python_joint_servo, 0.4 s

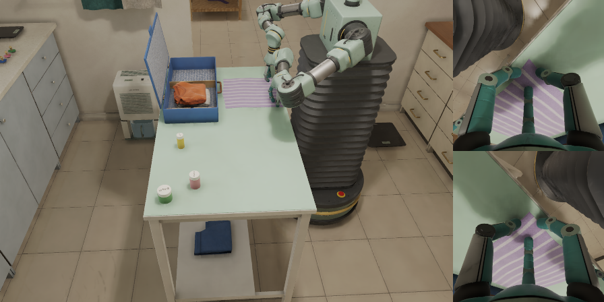R joints 70 36 -92 134 105 -112 30, 331 -125 855, 1 0 -100, -26 97 0, 33, tips 0 -23 146, 21 12 146, -23 14 147. L joints 68 33 -89 133 107 -115 32, 330 112 856, 0 0 -100, 26 96 0, 33, tips 0 22 147, 20 -11 147, -25 -14 148. Torso joints 378. Base. Camera 650 1597 1855, -3 -75 -66, -100 5 -1
right.servo_j([1.227, 0.620, -1.597, 2.332, 1.840, -1.953, 0.518])
right.gripper.move(0.033)
right.move_thumb(0.000, -0.023, 0.146)
right.move_index(0.021, 0.012, 0.146)
right.move_middle(-0.023, 0.014, 0.147)
left.servo_j([1.194, 0.581, -1.554, 2.321, 1.872, -2.013, 0.553])
left.gripper.move(0.033)
left.move_thumb(0.000, 0.022, 0.147)
left.move_index(0.020, -0.011, 0.147)
left.move_middle(-0.025, -0.014, 0.148)
torso.move(0.378)
base.move(0.000, 0.000, 0.000)

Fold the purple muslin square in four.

right.servo_j([1.225, 0.619, -1.598, 2.328, 1.840, -1.952, 0.515])
right.gripper.move(0.022)
right.move_thumb(0.000, -0.015, 0.146)
right.move_index(0.015, 0.008, 0.146)
right.move_middle(-0.022, 0.013, 0.147)
left.servo_j([1.190, 0.580, -1.557, 2.314, 1.873, -2.013, 0.549])
left.gripper.move(0.011)
left.move_thumb(0.000, 0.013, 0.147)
left.move_index(0.012, -0.007, 0.147)
left.move_middle(-0.024, -0.013, 0.146)
